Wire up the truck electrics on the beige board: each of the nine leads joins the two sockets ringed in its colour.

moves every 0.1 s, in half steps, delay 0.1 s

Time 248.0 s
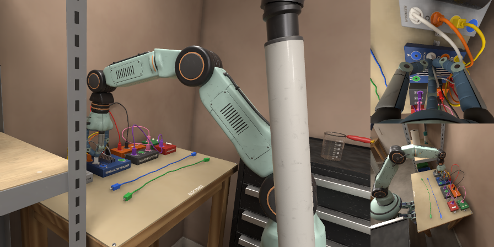C511 R428574458491600505444491582002t500492645i508504645m492505645e509496415

R500510500
R500502500
R500498500t500503499
R500496500t500499499i499500499m501500499
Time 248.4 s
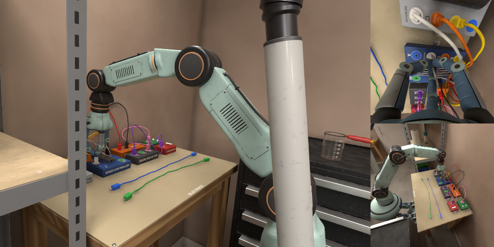C511 R428574458492600505444492582002t500491646i508504645m492505645e509496415

R500494500t500493501i505503501m495503501
Rt500490501i508505501m492505501
Rt500491501i509505501m491505501
Ri506504501m494503501
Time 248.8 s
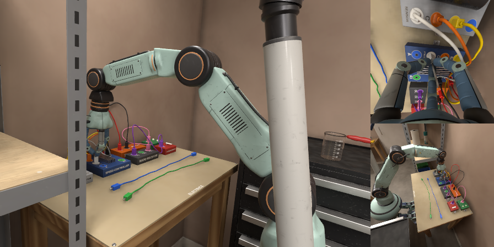C511 R428573458492600504444492582011t500486646i511506646m489507646e509496415

hold
hold
R500496500
R501488498
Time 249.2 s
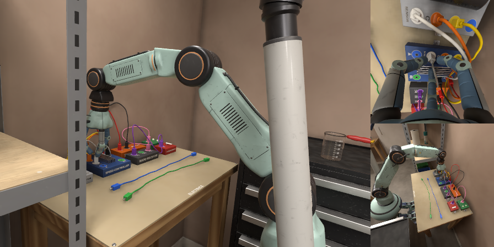C511 R428573458492600504444492582022t500481646i517510647m483509647e509496415

R508472491
R519460480498502499500
R535454467489512494500
R551460457482526488500
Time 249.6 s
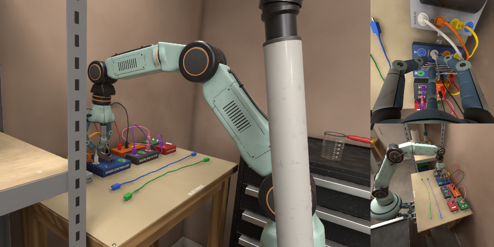C511 R431566455493600503445494583023t500481646i517510647m483509647e511493413

R562478453473536483500
R567494449463544482500
R570508452457548483500
R571518455455548486500
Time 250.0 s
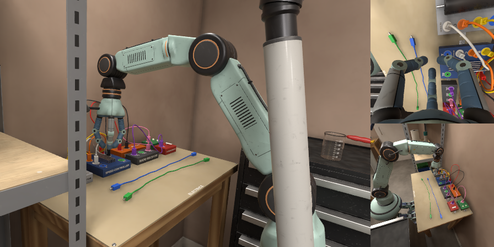C511 R445562443502598481472518594023t500481646i517510647m483509647e517489412

R568524455454548490500
R568530455453548495500
R565536455454548499500
R562542455458544501500
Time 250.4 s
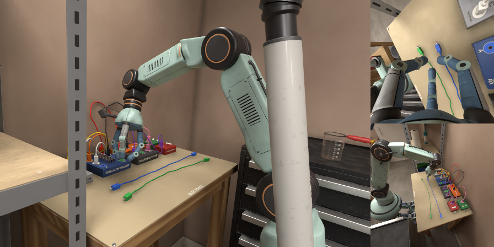C511 R459567432494586450506551586023t500481646i517510647m483509647e525484412

R550546458465536505500
R536546465475528505500
R520540475485516503500
R508532484493506502500
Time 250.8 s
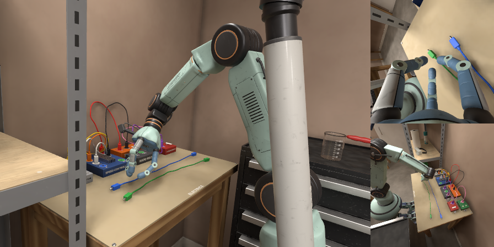C511 R468576424477572435524569568023t500481646i517510647m483509647e532481412

R502518491
hold
R500502500
hold
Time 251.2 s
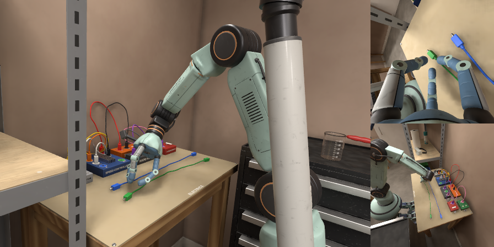C511 R469580422475571434524571566023t500481646i517510647m483509647e531482413

hold
hold
R496502489
R493508477
R491514470
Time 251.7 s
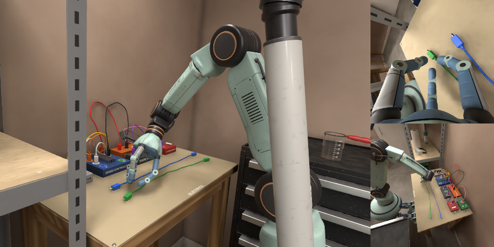C511 R468580421475571434524571566023t500481646i517510647m483509647e531482413

R490518471498498499500
R494520479
R496522486
R498518493
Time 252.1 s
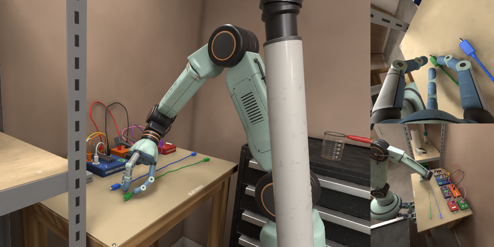C511 R467584415477571433524571566023t500481646i517510647m483509647e529482412

R498512496t500505500i496497500m505498500
R498508499
Ri496498500m504498500
R500502500t500503499i495498498m505498498
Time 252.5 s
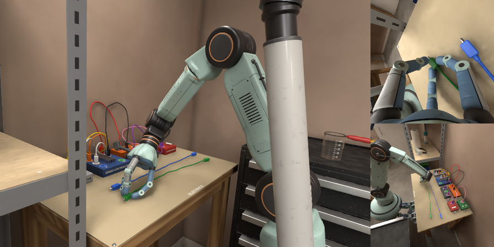C511 R466587414477570433524571566016t500484646i515507647m486508647e528483413

Rt500506496i490495494m510495494
Rt500510494i484492490m515492490
Rt500511494i482492489m518491489
Rt500508496
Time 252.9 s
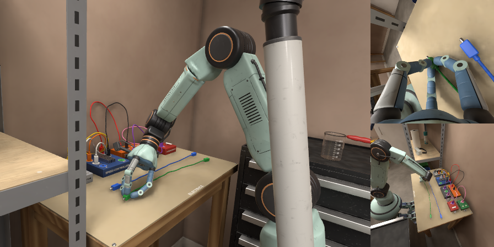C511 R466587414476570433524571566008t500491643i513504645m488504645e528483413

Rt500506497
Rm517494490
Rm518494490
Ri482494490
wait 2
R500496500m518495490
R500490500
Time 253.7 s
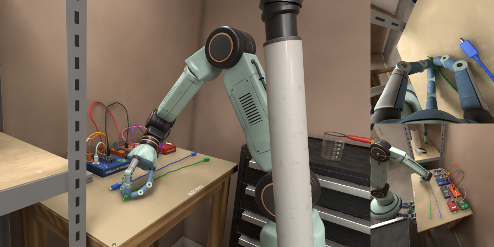C511 R466587414476570433524571566007t500492643i512504645m488504645e528483413

R499472504503498500500
R497456510507496498500i482495490
R494448521518490494500t500502500i481496490m519495490
R489448532532482490500m519496489
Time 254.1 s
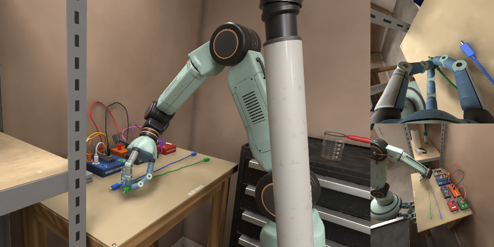C511 R466580416479574436523568570004t500495641i512502644m488503645e530481411

R486456543542476490500t500502499i483495491m517494491
R482466550549472491500
R481474552553470492500
R481482552553470495500
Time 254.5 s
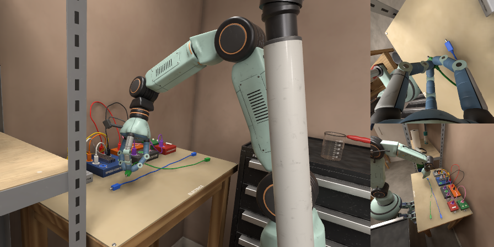C511 R463571428497594465510535593003t500496641i512501644m488501644e532479405

R484488551555470499500m516497491
R485492550556470502500
R486494548553470505500
R487496551553470507500
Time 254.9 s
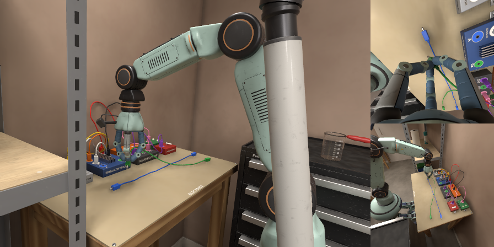C511 R460569439500600500491500600003t500496641i512501644m488501644e533478402

R485498553554470510500
R485500553554470513500
R482504557551470516500
R480510559547472518500
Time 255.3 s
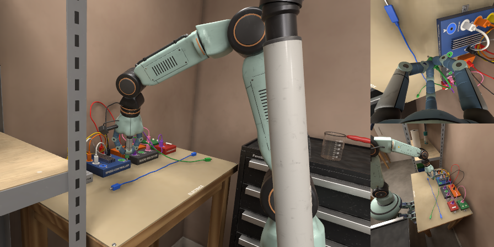C511 R456568452488592538471460587003t500496641i512501644m488501644e537476399

R476518558537478515500m517498491
R474524554525484510500
R479522545513492506500
R486516535
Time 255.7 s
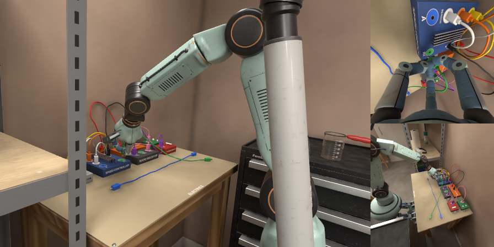C511 R450571465473579556464438570003t500496641i512501644m489501644e536476400

R492508522t500500499i486497493m514499493
R497504510t500498501i489499495m511501495
R499502504
Rt500495503i493502498m506502498
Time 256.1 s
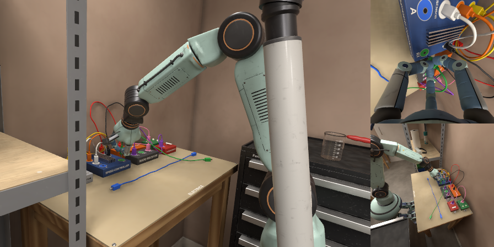C511 R448572469472578556464437569004t500495641i513502645m488501644e533478402

Rt500497502i491500497m508501497
R501502498t500499500i489499495m511499495
Rt500503498i487497493m513498494
Rt500504498i486495492m514497493
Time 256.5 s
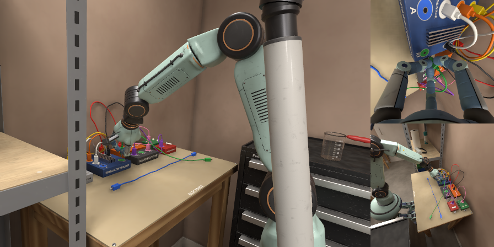C511 R448573469472578556464437569006t500492643i512503645m488501644e533478402

Rt500505498i484495491m516496492
Rt500504498i483494491m517496491
Ri484495491
Ri485495491m515498492
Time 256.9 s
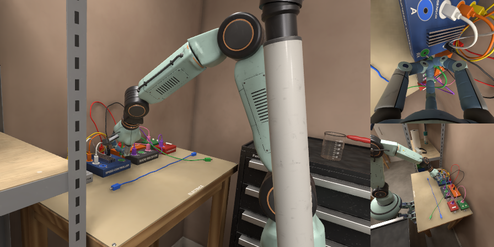C511 R448573469472578556464437569003t500494642i511503645m489500644e533478402

Ri485495491m516498492
hold
Rt500503498
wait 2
Rt500501500i488497493m513499494
Rt500495503i496501498m505504499
Rt500492504i499503500m501506501
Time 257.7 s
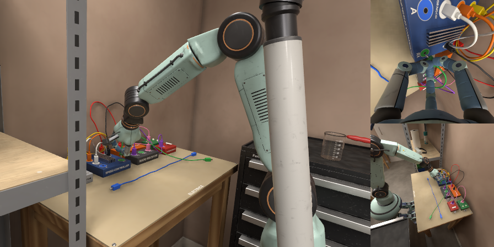C511 R448573469472578556464437569003t500494642i511503644m489500644e533478402

Rt500493503
Rt500498501i496500499m504502499
Rt500506497i489495494m511496494
Rt500511494i484492490m516492490
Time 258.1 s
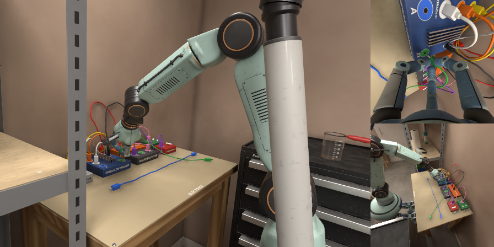C511 R448573469472578556464437569009t500487645i511506645m489505645e533478402

Ri484492490
Rt500505497i485493491m514497492
Rt500497501i493498496m507502497
Rt500493503i500502500m501506501
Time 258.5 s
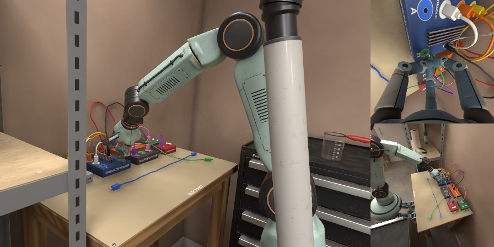C511 R448573469472578556464437569003t500494642i511504645m489500644e533478402

hold
Ri499500499
Rt500504498i491495495m508498496
Rt500511495i484491490m515493491
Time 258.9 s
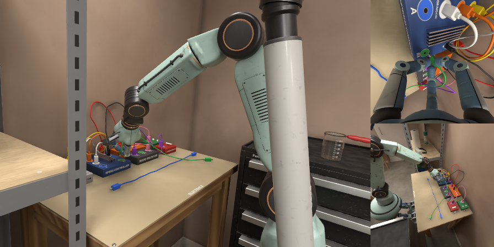C511 R448573469472578556464437569009t500487645i512506645m489504645e533478402

hold
hold
Rt500500499i489497494m511499495
Rt500494503i497501499m503504500
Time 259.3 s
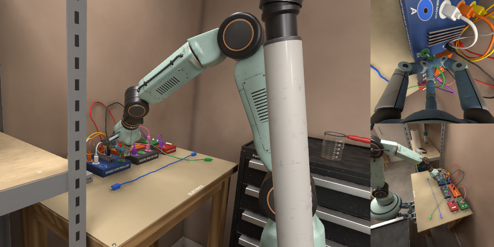C511 R448573469472578556464437569003t500494642i511503645m489501644e533478402

Rt500492503i499502500m501505500
Rt500495503i498502500m502504500
Rt500503499i491497496m509499496
Rt500510495i485492491m515494491
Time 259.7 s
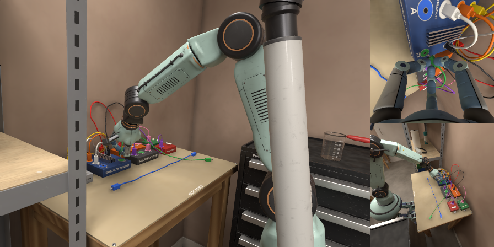C511 R448573469472578556464437569009t500487645i511506645m489504645e533478402

Rt500510495i484491490m516494491
Rm515496491
Rt500501499i489496493m510500495
Rt500494503i497501499m502504500
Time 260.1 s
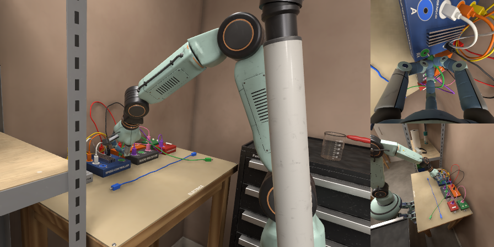C511 R448573469472578556464437569003t500494642i511504645m490500644e533478402

Rt500493503i499502499m501505501
hold
Rt500503498i491496495m509499496
Rt500510495i485492491m515494491
